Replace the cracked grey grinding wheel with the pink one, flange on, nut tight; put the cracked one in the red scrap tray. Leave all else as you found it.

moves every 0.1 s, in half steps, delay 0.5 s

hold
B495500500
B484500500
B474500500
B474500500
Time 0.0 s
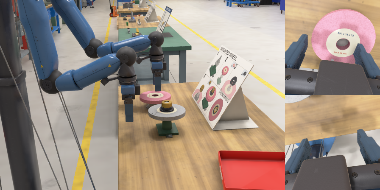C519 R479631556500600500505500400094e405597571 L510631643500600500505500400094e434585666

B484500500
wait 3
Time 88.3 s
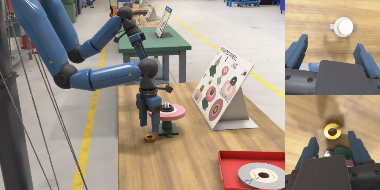C519 R498642547499600500438500578060e421590563 L496599654537593493494494400094e412592671

R498516500
R500504500
hold
hold
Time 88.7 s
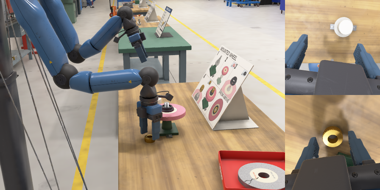C519 R498650547499600500438499578060e420591563 L496599654537593493494494400094e412592671

R500498500500500500460
R500498500500500500460
R500500500500500500460
hold
R498500500500500500460
R500498500500500500460
hold
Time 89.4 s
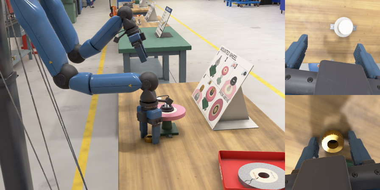C519 R498653547500600500438500578060e420591563 L496599654537593493494494400094e412592671

R500498500
hold
hold
hold
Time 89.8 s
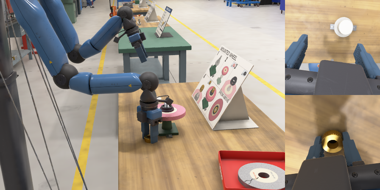C519 R498653547499600500438499578039e420591563 L496599654537593493494494400094e412592671

hold
R500484500
R500472500
R500472500500494498500
R498478500498484498500
R500476500498474498500
R500470500498468498500
R500468500498466498500
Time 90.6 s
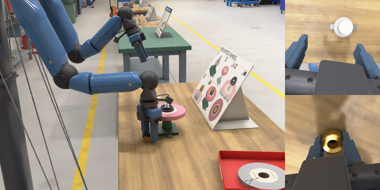C519 R499650547500600500438500578039e420591563 L496599654537593493494494400094e412592671

R500470500498464498500
R500470500496464498500
R500468500496464498500
R500468500498464498500
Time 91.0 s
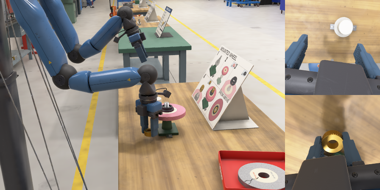C519 R498644547502600499425502566039e419591564 L496599654537593493494494400094e412592671

R502468500498464498500
R502470500498464500500
R504472502498464500500
R504472504498464498500
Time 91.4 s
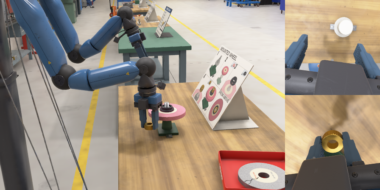C519 R499638547504600498411504546039e419591564 L496599654537593493494494400094e412592671

R505474507496462498500
R505474507496462498500
R505476507498464500500
R507478509498464500500
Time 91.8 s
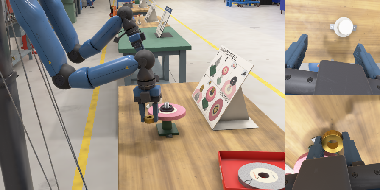C519 R499631547506600498401506516039e420591564 L496599654537593493494494400094e412592671

R509480511498464500500
R511480511498464500500
R511482513498464500500
R510484515500464500500
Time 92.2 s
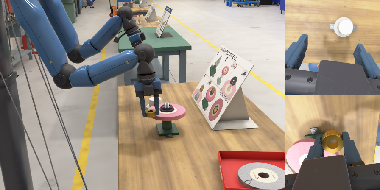C519 R500626548508600497401508490039e420591564 L496599654537593493494494400094e412592671

R512486518500464500500
R514488518498464502500
R516490520498464502500
R518492522498464502500
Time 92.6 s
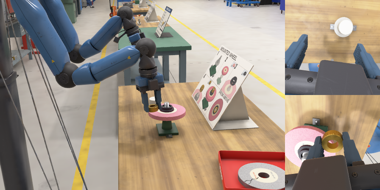C519 R502622551509600498408507463039e422590564 L496599654537593493494494400094e412592671

R518496522498464502500
R518496522498464502500
R517496524498464502500
R517498524500464504500
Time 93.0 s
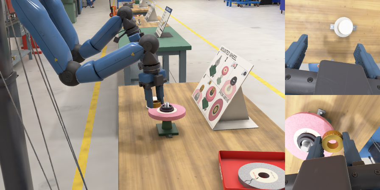C519 R506619555508600500424506436039e427588565 L496599654537593493494494400094e412592671

R517498524500464504500
R517498524500464504500
R517498524500464504500
R516500522500466504500
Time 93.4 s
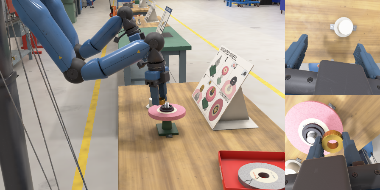C519 R510619560506600500445503417039e431586567 L496599654537593493494494400094e412592671

R514500520500470504500
R510500515500478504500
R507498509500486502500
R502498504500492500500
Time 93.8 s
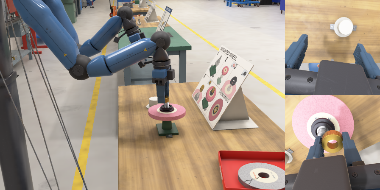C519 R514619565503600501467502406039e434583568 L496599654537593493494494400094e412592671

hold
hold
hold
R500506500
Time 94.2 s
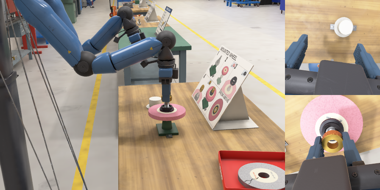C519 R517619569500600500486500401039e439581570 L496599654537593493494494400094e412592671

R498514500
R498516500
R500514500
R500512500
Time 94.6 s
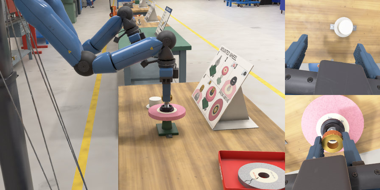C519 R517619569500600501489501401039e439580570 L496599654537593493494494400094e412592671

R498512502
hold
hold
R500500502500544500500
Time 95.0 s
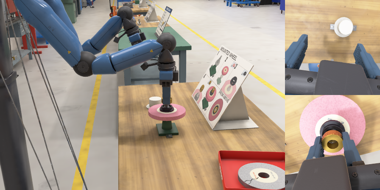C519 R516623569500600501489500401039e438581570 L496599654537593493494494400094e412592671

R500500502500590500500
R500500502500604500500
R500500502500604500500
R500502502500604500500
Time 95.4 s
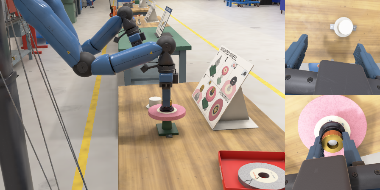C519 R516624569500600500489500401039e438581570 L496599654537593493494494400094e412592671

R500502502500604500500
R500502502500606500500
R500502502500606500500
R500502502500604500500
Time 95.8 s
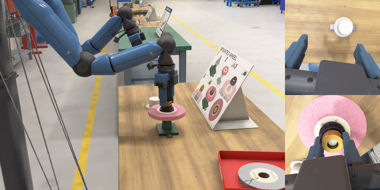C519 R516624569500600500425500434039e438581570 L496599654537593493494494400094e412592671

R500502502500604500500
R500502502500606502500
R500502502500606502500
R500502502500604500500
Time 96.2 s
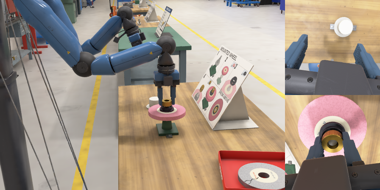C519 R516624569500600500400500509039e438581570 L496598654537593493494494400094e412592671

R500502502500598500510
R500502502500562500500
hold
hold
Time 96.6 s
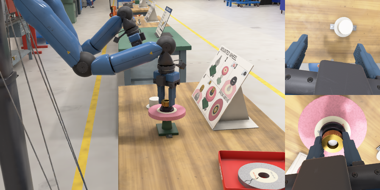C519 R516625569500600500430500571039e438581570 L496598654537593493494494400094e412592671

R500498500500492500500
R500498498502454500500
R498498498502412500500
R498500500500394500500
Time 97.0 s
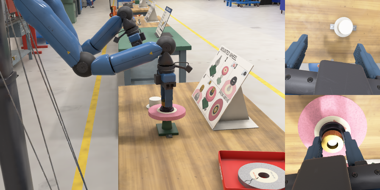C519 R516625569500600500479500598049e438581570 L496599654537593493494494400094e412592671

R500500500500392500500
R500500500500392500500
R500498500500392500500
R500498500500392500500
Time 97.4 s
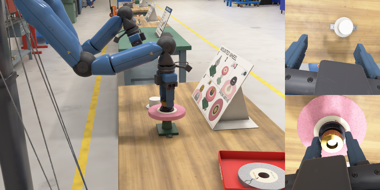C519 R516625569500600501447499585049e438581570 L496599654537593493494494400094e412592671

R500500500500390498500
R498500500500390498500
R498500500500392500500
R500500500500392500500
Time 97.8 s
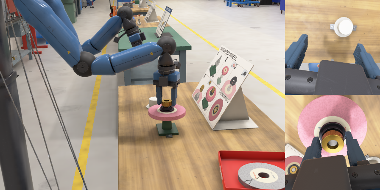C519 R516625569499600500404499528049e438581570 L496599654537593493494494400094e412592671

R500498500500392500500
R500498500500392500500
R500500500500392500500
R500500500500390500500
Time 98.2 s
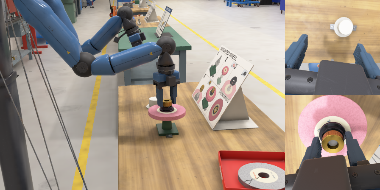C519 R516625569500600500421500439049e438581570 L496599654537593493494494400094e412592671

R500498500500392500500
R498498500500392500500
R498500500500392500500
R500500500500392500500
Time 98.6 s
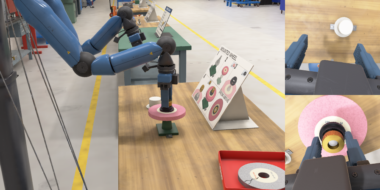C519 R516625569500600500492500400049e438581570 L496599654537593493494494400094e412592671

R500500500500392500500
R500500500500392498500
R500500500500390498500
R500498500500390500500
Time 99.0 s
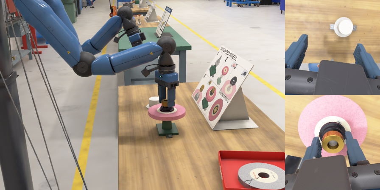C519 R516625569500600500560501420049e438581570 L496599654537593493494494400094e412592671

R500498500500392500500
R500500500500392500500
R498500500500392500500
R498498502500392500500
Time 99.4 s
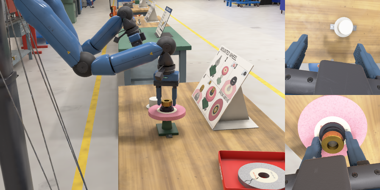C519 R517625569500600500600500491049e438581570 L496599654537593493494494400094e412592671

R500498502500398500500
R500500500500438498500
hold
R500500500500498500500
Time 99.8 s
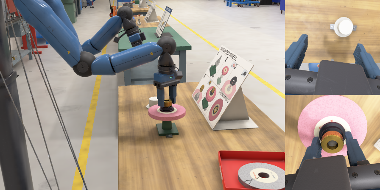C519 R516625569499600500566500575049e438581570 L496599654537593493494494400094e412592671

R500498500500500500460
R500498500500500500460
R498500500500500500460
R498500500500500500460
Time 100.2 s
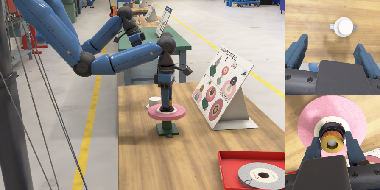C519 R516625569500600500523500597049e438581570 L496599654537593493494494400094e412592671

R500500502500500500490
R500500502502500500490
R500500502502500500490
hold
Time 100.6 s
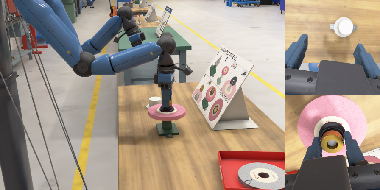C519 R516625569500600500523500597039e438581570 L496599654537593493494494400094e412592671

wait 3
R500500502500546500500
R500500502500592500500
R500500502500608500500
R500500502500610500500
R500500502500610500500
R500500502500610500500
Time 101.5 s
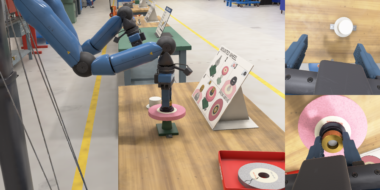C519 R516625569500600500523500597039e438581570 L496599654537593493494494400094e412592671

R500500502500608500500
R500500502500608500500
R500500502500610500500
R500500502500610500500
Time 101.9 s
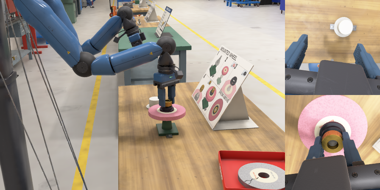C519 R516625569500600500589500545039e438581570 L496598654537593493494494400094e412592671

R500500502500610500500
R500500502500610500500
R500500502500610500500
R500500502500608500500
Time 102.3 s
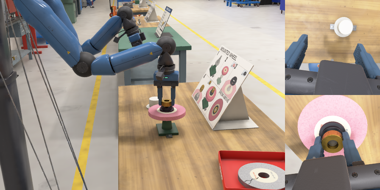C519 R516625569500600500594500465039e438581570 L496598654537593493494494400094e412592671

R502500502500608500500
R502500502500610500500
R500500502500608500500
R500500502500608500500
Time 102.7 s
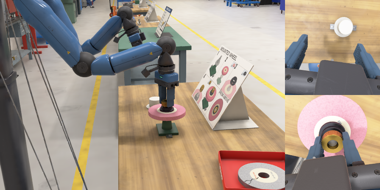C519 R516625569500600500546500411039e438581570 L496598654537593493494494400094e412592671

R500500502500608500500
R500500500500608500500
R500500500500610500500
R500500500500610500500
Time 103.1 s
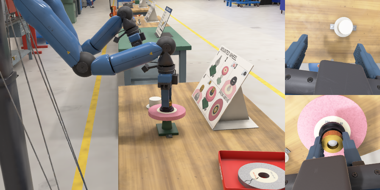C519 R516625569500600500455500411039e438581570 L496598654537593493494494400094e412592671

R500500500500608500500
R500500502500608500500
R500500502500610500500
R500500502500608500500
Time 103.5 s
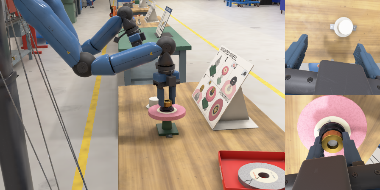C519 R516625569500600500404500473039e438581570 L496599654537593493494494400094e412592671

R500500500500608500500
R500500500500602500510
R500500502500562500500
R500500502500520500500
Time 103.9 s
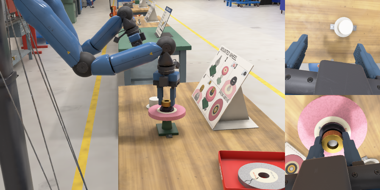C519 R516625569500600500410500544039e438581570 L496599654537593493494494400094e412592671

hold
hold
R498500500500500500500
R498498500500492500500
